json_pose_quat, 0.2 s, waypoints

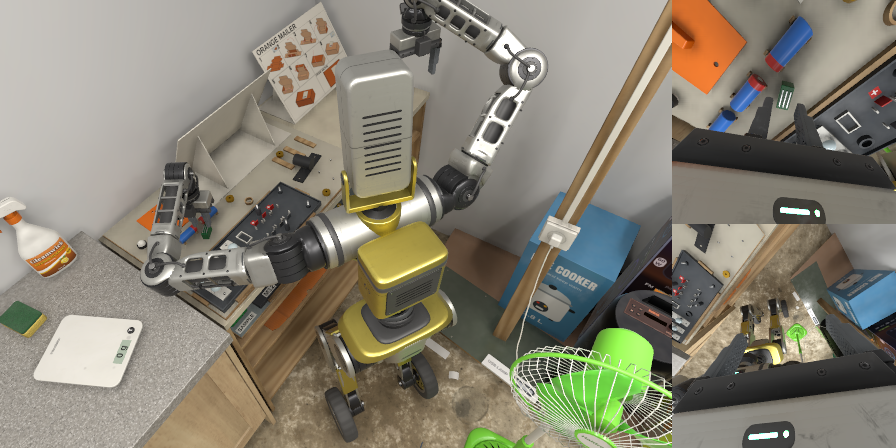R 316 -250 438, 0 0 -100, 0 -100 0, 110. L 443 377 73, 0 -1 -100, -48 -87 0, 31. Base. Camera -504 320 1088, 58 -23 -78, -43 -90 -6
{"right": {"position": [0.316, -0.250, 0.438], "rotation": [0.000, -1.000, 0.000, 0.000], "gripper": 0.110}, "left": {"position": [0.443, 0.377, 0.073], "rotation": [0.002, 0.968, -0.250, 0.003], "gripper": 0.031}, "base": [0.000, 0.000, 0.000]}

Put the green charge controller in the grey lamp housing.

{"left": {"position": [0.443, 0.376, 0.068], "rotation": [0.002, 0.968, -0.253, 0.003]}}
